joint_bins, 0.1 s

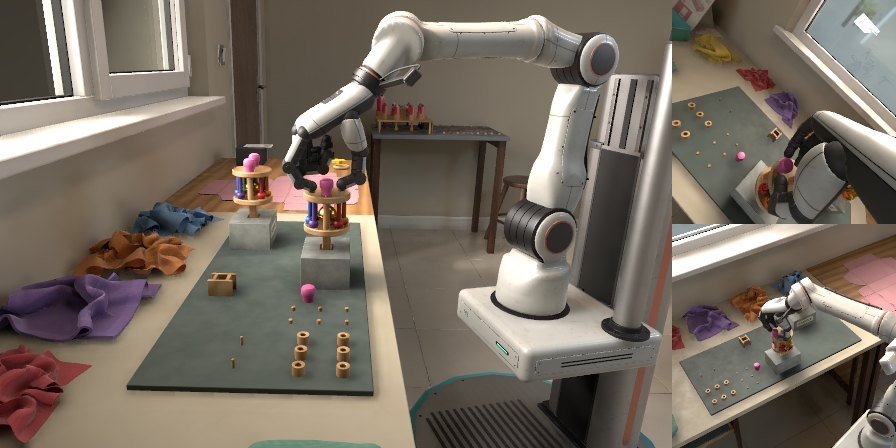R joints -6 -15 107 -22 61 -8, 549 56 187, -2 -1 -100, 100 -1 -1, 19, tips 24 38 155, 24 95 157, 9 62 105, -14 58 92, -31 56 83. Torso joints 244. Base. Camera 745 937 410, -23 -93 -30, -97 23 1

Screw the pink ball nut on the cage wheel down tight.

135 131 125 149 132 89 35 128 128 128 128 128 128 128 128 128 128 127 129 128 128 128 128 128 128 128
